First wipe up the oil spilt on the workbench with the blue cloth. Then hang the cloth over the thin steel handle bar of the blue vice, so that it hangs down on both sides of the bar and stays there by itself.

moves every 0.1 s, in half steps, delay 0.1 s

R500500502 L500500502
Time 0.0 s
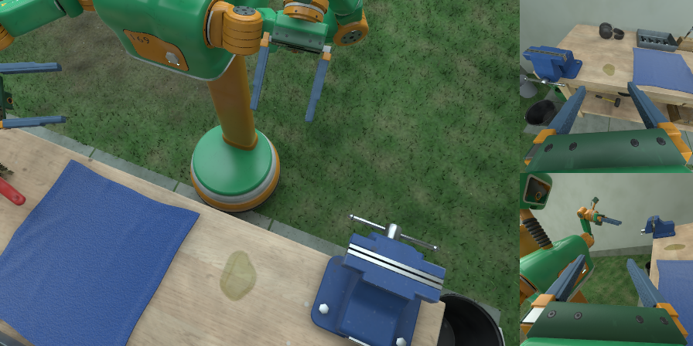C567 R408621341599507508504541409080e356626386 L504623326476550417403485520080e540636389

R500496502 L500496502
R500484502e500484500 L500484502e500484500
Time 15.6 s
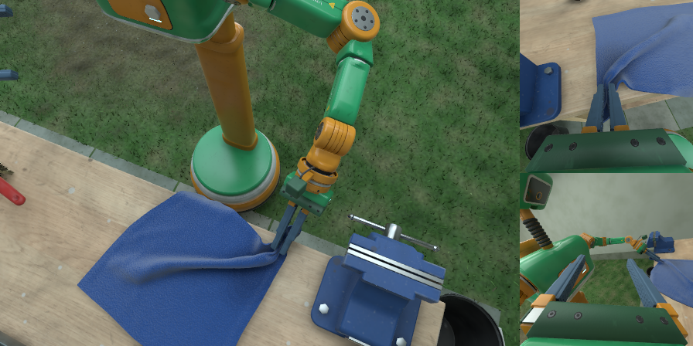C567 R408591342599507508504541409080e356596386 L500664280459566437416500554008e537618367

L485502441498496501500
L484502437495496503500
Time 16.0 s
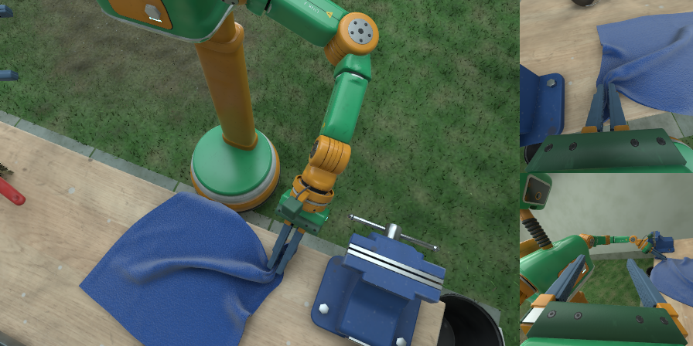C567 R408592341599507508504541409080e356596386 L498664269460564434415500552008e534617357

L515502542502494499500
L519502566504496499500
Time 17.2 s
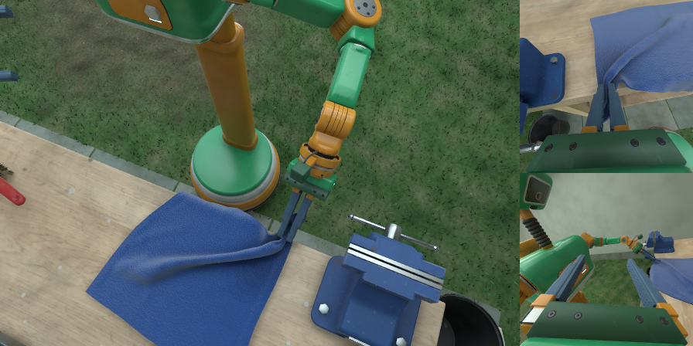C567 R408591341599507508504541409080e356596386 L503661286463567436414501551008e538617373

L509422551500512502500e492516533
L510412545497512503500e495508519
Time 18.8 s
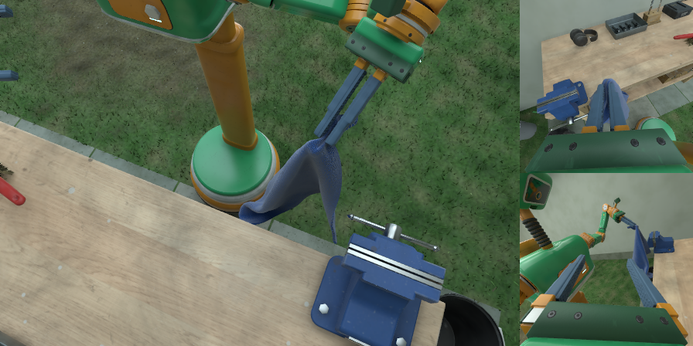C567 R408591341599507508504541409080e356596386 L517609305447562442427500568008e539612371

L501616502507488496500e484552558
L501616504508484494500e480548557
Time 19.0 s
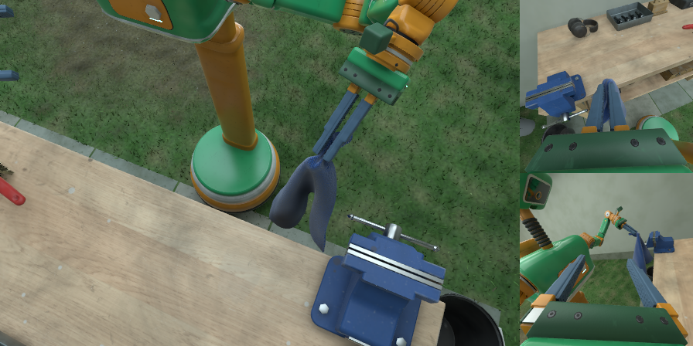C567 R408591341599507508504541409080e356596386 L517622305450564442424500565008e538618377

L499612504508482492500
L499592504506484493500
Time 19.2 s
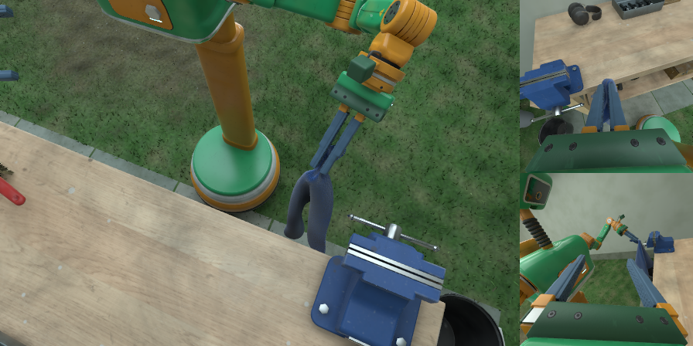C567 R408591341599507508504541409080e356596386 L517633305455566440420500560008e535623383

L499568504505486495500
L501536504
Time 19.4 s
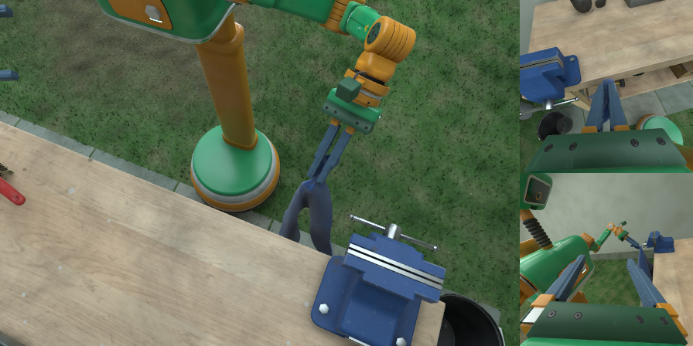C567 R408591341599507508504541409080e356596386 L517641304459568439417500556008e533626386

L501512504
hold
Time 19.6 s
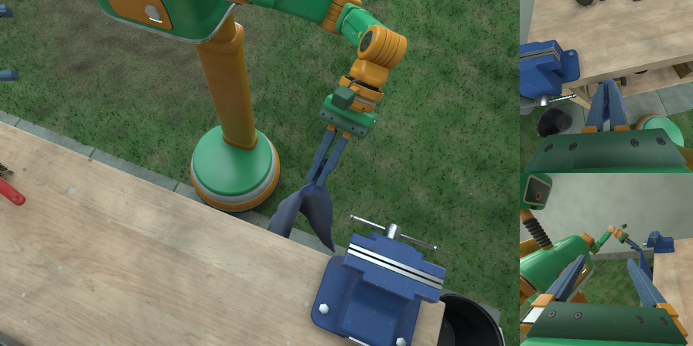C567 R408591341599507508504541409080e356596386 L517643305460568439417500555008e533626386

hold
hold
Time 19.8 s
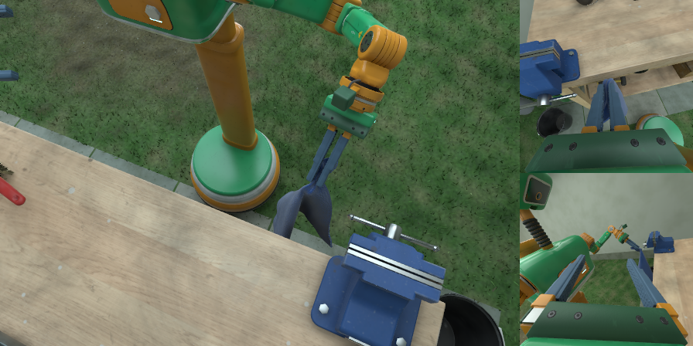C567 R408591341599507508504541409080e356596386 L517643305460568439417500555008e533626386

hold
hold
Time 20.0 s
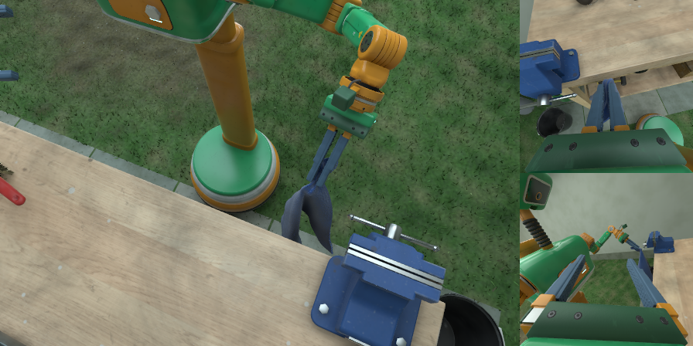C567 R408591341599507508504541409080e356596386 L517643305460568439417500555008e533626386

hold
hold
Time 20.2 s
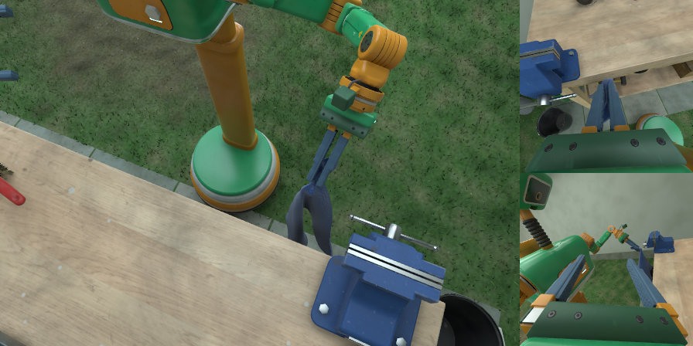C567 R408591341599507508504541409080e356596386 L517643305460568439417500555008e533626386

hold
hold
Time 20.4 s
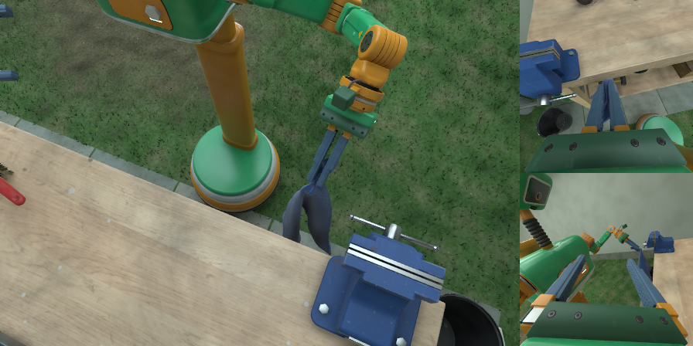C567 R408591341599507508504541409080e356596386 L517643305460568439417500555008e533626386

hold
hold
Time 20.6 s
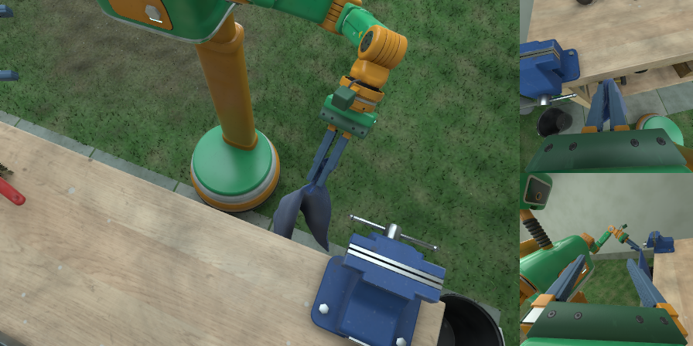C567 R408591341599507508504541409080e356596386 L517643305460568439417500555008e533626386

hold
hold
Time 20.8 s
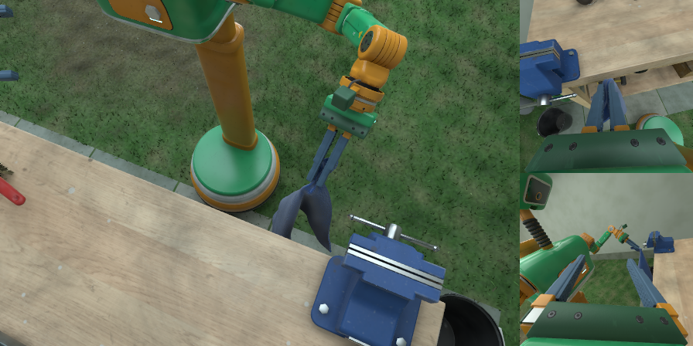C567 R408591341599507508504541409080e356596386 L517643305460568439417500555008e533626386

hold
hold
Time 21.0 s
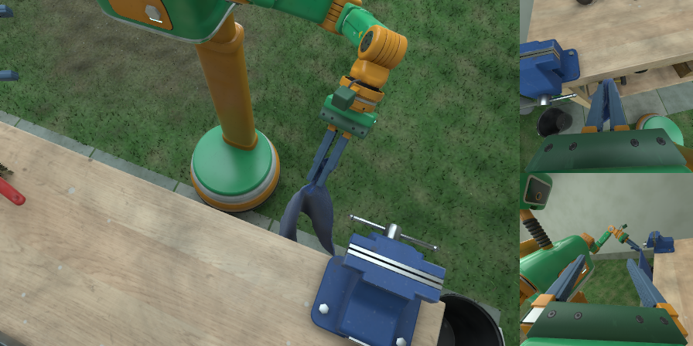C567 R408591341599507508504541409080e356596386 L517643305460568439417500555008e533626386

hold
hold
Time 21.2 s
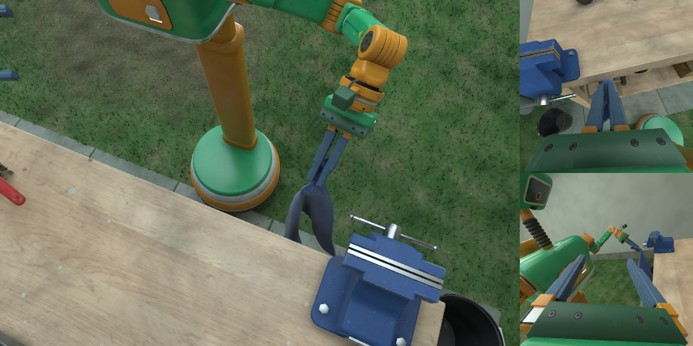C567 R408591341599507508504541409080e356596386 L517643305460568439417500555008e533626386

hold
hold
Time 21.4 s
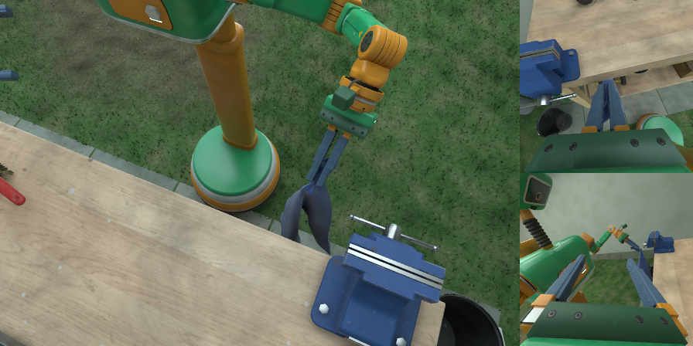C567 R408591341599507508504541409080e356596386 L517643305460568439417500555008e533626386

hold
hold
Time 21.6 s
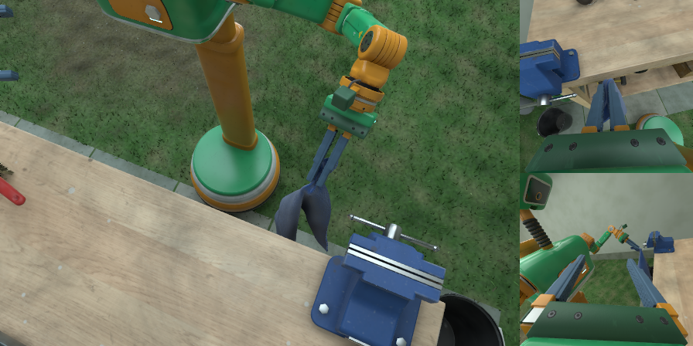C567 R408591341599507508504541409080e356596386 L517643305460568439417500555008e533626386

hold
hold
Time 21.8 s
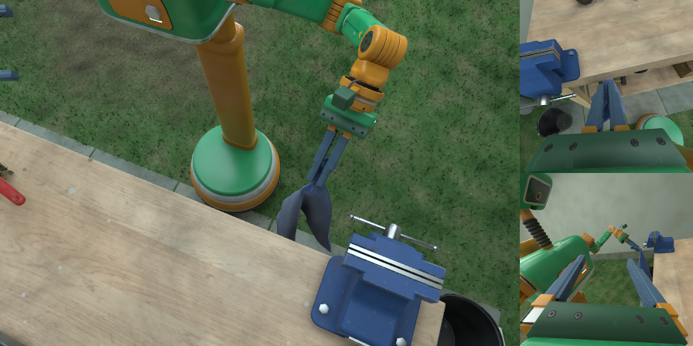C567 R408591341599507508504541409080e356596386 L517643305460568439417500555008e533626386

hold
hold
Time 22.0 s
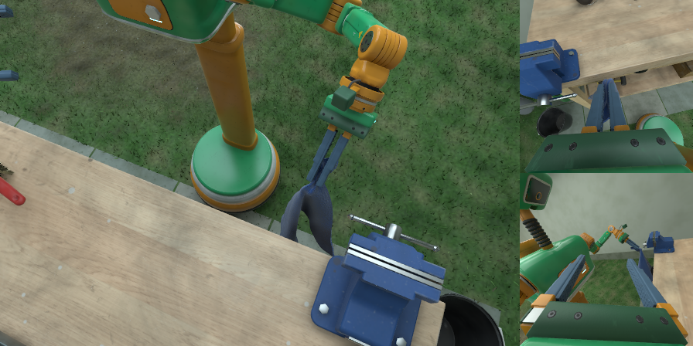C567 R408591341599507508504541409080e356596386 L517643305460568439417500555008e533626386

hold
hold
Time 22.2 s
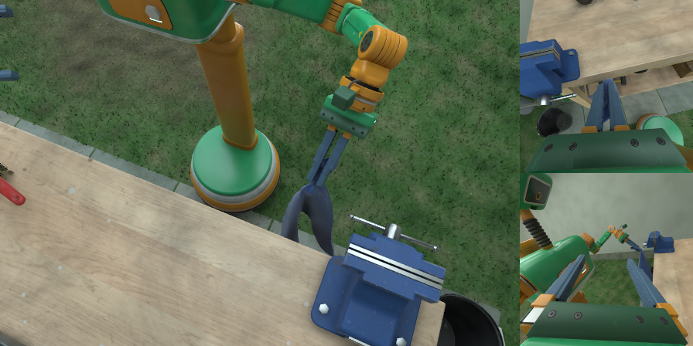C567 R408591341599507508504541409080e356596386 L517643305460568439417500555008e533626386

hold
hold
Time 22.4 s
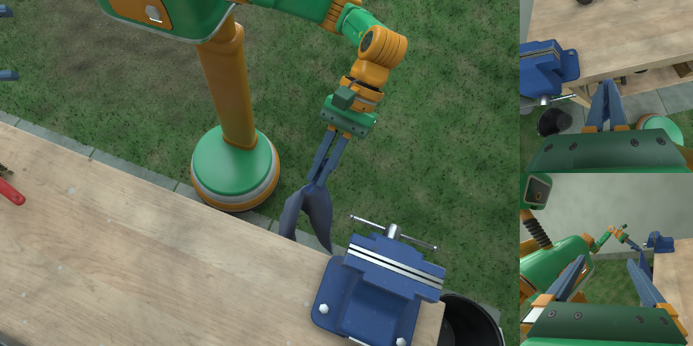C567 R408591341599507508504541409080e356596386 L517643305460568439417500555008e533626386

hold
hold
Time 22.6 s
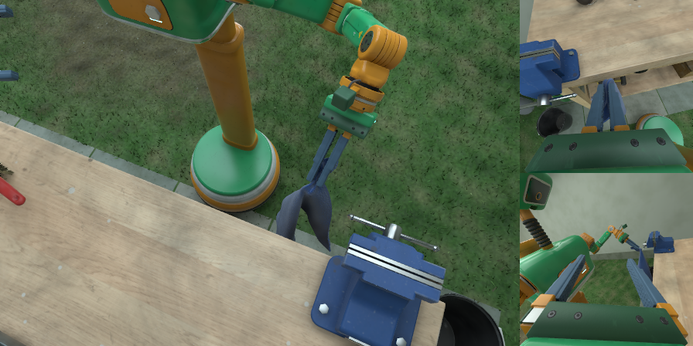C567 R408591341599507508504541409080e356596386 L517643305460568439417500555008e533626386

hold
hold
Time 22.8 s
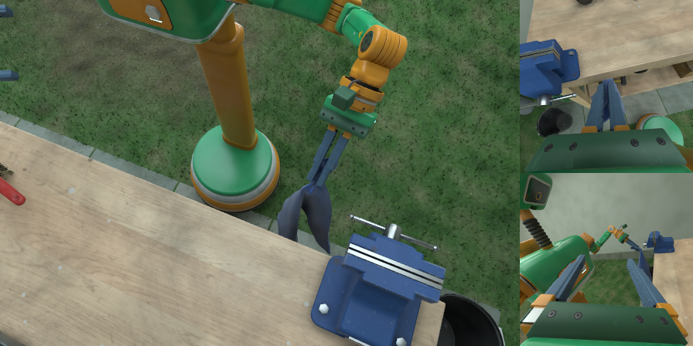C567 R408591341599507508504541409080e356596386 L517643305460568439417500555008e533626386

hold
hold
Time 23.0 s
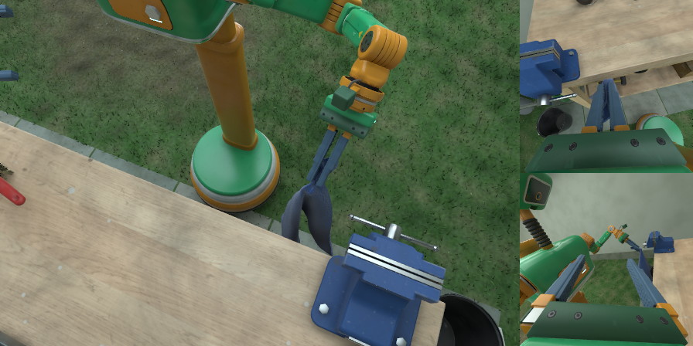C567 R408591341599507508504541409080e356596386 L517643305460568439417500555008e533626386

hold
hold
